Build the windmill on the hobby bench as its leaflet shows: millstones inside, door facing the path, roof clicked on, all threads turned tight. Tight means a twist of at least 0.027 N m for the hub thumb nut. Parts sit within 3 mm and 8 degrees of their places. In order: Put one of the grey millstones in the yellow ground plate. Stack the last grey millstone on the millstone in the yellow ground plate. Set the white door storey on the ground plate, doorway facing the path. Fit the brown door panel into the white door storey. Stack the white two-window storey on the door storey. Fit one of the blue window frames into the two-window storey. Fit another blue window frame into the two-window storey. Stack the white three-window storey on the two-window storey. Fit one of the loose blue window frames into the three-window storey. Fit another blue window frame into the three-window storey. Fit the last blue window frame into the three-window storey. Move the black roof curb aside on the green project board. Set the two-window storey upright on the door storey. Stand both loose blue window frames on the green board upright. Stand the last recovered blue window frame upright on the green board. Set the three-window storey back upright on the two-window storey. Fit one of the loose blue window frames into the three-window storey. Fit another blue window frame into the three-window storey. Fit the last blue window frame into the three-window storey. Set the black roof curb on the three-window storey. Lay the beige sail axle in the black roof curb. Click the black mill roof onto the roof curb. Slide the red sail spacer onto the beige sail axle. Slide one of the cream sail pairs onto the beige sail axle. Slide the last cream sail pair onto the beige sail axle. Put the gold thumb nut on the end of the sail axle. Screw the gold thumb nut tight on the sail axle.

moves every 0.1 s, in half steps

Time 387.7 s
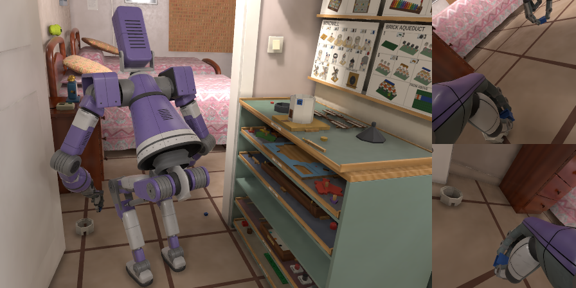C520 R425748716499600501416499554017t515531624i524563626m506563625r490542556e496655670 L358751660500600501494501400010t515465624i524440625m506440625r490457556e354651584

R500456500e500456502 L500456502e499454504
R500460500e498458502 L500460500e499456504
R500456502e500456502 L500454502e500452502
R500458500e500456502 L500456500e499454504
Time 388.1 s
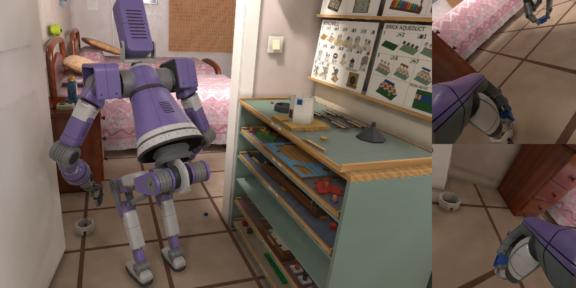C520 R425739716499600501416499554017t515531624i524563626m506563625r490542556e495646670 L358742660500600501494501400010t515465624i524440625m506440625r490457556e354641584

R500458500e498456502 L500458500e499454504
R500456500e500456500 L500458500e499454504
R500456500e500456500 L500458500e499454504
R500458500e500456502 L500458500e499454504
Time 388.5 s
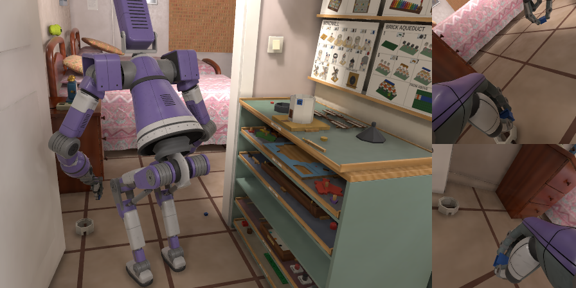C520 R425730716499600501416499554017t515531624i524563626m506563625r490542556e495637671 L358733660500600501494501400010t515465624i524440625m506440625r490457556e354632585

R500458500e500456500 L500456500e500454502
R500456500t500511497i499493497r500501500e500456500 L500456500e500454502
R500456498e500458500 L500456498e498454502
R500458500e500458500 L500456502e498456502
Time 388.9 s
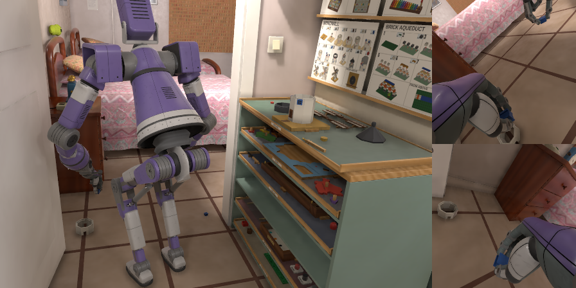C520 R425721716499600501416499554017t515531624i524562625m506563625r490543556e495628671 L358724660500600501494501400010t515465624i524440625m506440625r490457556e354622585

R500460500e500460502 L500460500e500458502
R500458500e502460500 L500460500e500458500
R500458500e502460500 L500458500e500458500
R500460500e502460500 L500458498e498458500
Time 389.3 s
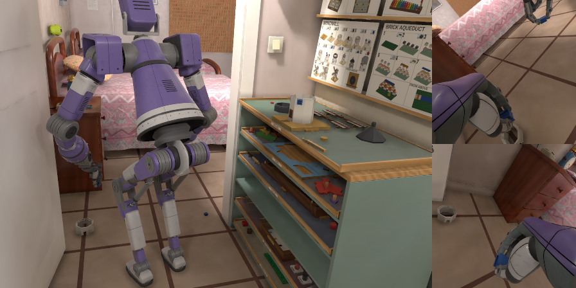C520 R425712716499600501416499554017t515531624i524562625m506563625r490543556e496619671 L357715661500600501494501400010t515465624i524440625m506440625r490457556e354613585

R500458500e502460500 L500458498e500458500
R500456500e502458500 L500458500e500458500
R500456500e502460500 L500456500e500458500
R500460500e500460500 L500458500e498458500
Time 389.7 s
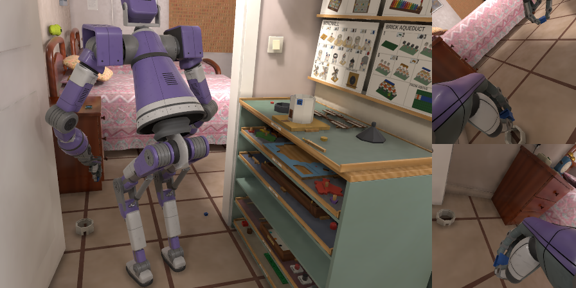C520 R425703716499600501416499554017t515531624i524562625m506563625r490543556e496611671 L358706660500600501494501400010t515465624i524440625m506440625r490457556e354605585

R500456500e502460498 L500456500e498458498
R500458500e502460498 L500458500e498460500
R500458500e502460500 L500458500e500458500
R500458500e502460500 L500458500e500458500
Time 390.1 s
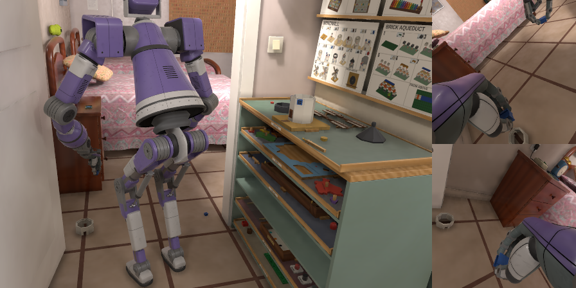C520 R425694716499600501416499554017t515531624i524562625m506563625r490543556e496602670 L357697660500600501494501400010t515465624i524440625m506440625r490457556e354596585

R500458500e502460500 L502458500e500458500
R500458500e500458502 L500460498e500458502
R502466498e498458502 L500466498498500500500e499458508
R502472498e493462503 L502470500e500462510
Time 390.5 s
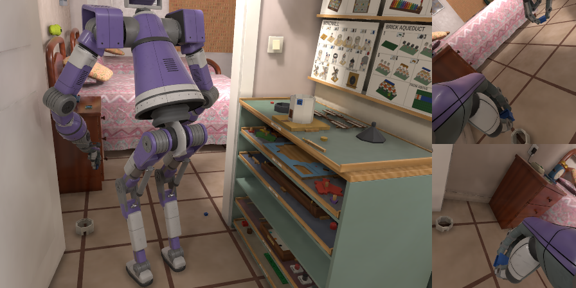C520 R425686716500600501416499554017t515531624i524562625m506563625r490543556e496594671 L358689660500600501494501400010t515465624i524440625m506440625r490457556e354587586

R500480498e496472501 L502478500e501472508
R500486498e498484502 L500486498e500482502
R501494496498500498500e502494500 L501494496
Re502498500 L500498498
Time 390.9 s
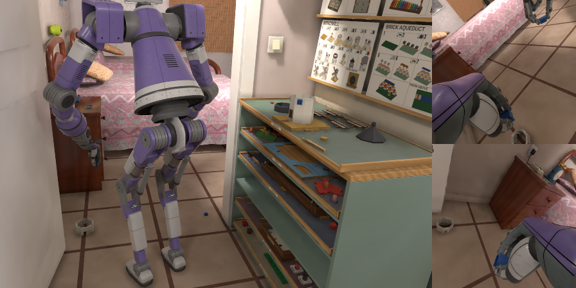C520 R426683715500600500416500554017t515531624i524562625m506563625r490543556e496590671 L358686660500600500494500400010t515465624i524440625m506440625r490457556e354583586

hold
R500498502
hold
hold
B498501495
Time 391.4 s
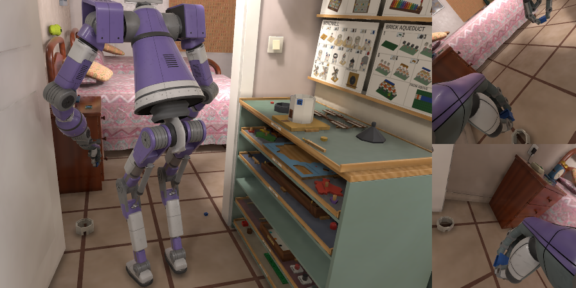C520 R426683715501600500416500554017t515531624i524562625m506563625r490543556e496590671 L358686660500600500494500400010t515465624i524440625m506440625r490457556e354583586

Rt502511497i498493499m501494497 B493502485
R500498500 B487503471
B480505457
B475507446
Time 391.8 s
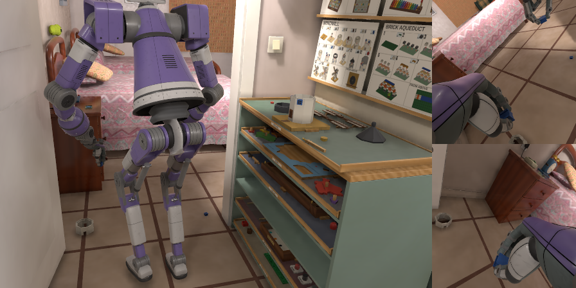C520 R437683710501600500421501562017t515530624i523562626m507562625r490543556e502590662 L365686662500600500484500401010t515465624i524440625m506440625r490457556e354583588

B471509436
B468510428
B465511424
B465511423
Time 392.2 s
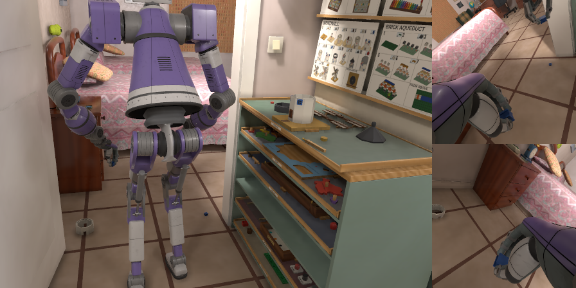C520 R461683696500600500436500577017t515530624i523562626m507562625r490543556e514590636 L380686663500600500464500407010t515465624i524440625m506440625r490457556e354583593

B465511423
B467510426
B469509432
B474508441
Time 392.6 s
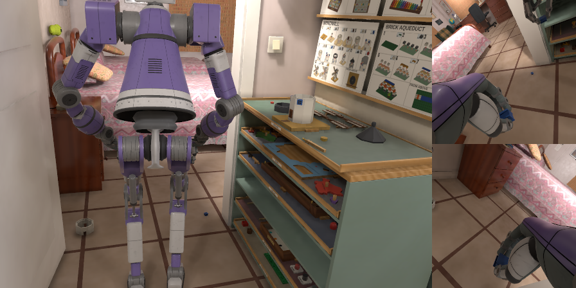C520 R481683676500600500453500588017t515530624i523562626m507562625r490543556e521590607 L395686661500600500445500416010t515465624i524440625m506440625r490457556e356583599

B478507451
Rm499496499 B484505464
B490502478
B496501490
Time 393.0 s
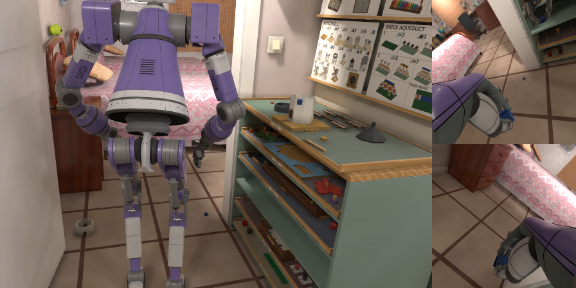C520 R489683666500600500462500592017t515531624i523562626m507563625r490543556e522590591 L402686659500600500438500422010t515465624i524440625m506440625r490457556e357583601

B498500492
B498500484
B495500471
B493501459
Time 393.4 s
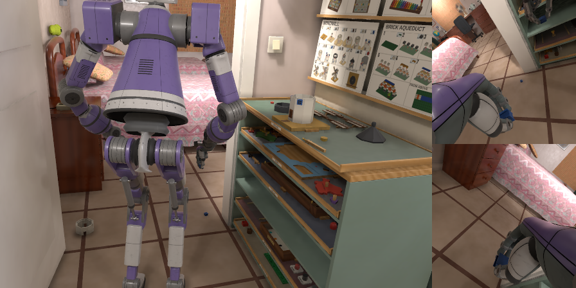C520 R494683663500600500467500594017t515531624i523562626m506563625r490543556e522590586 L407686661500600500433500425010t515465624i524440625m506440625r490457556e358583605

B490501448
B489501439
B487501432
B487501426
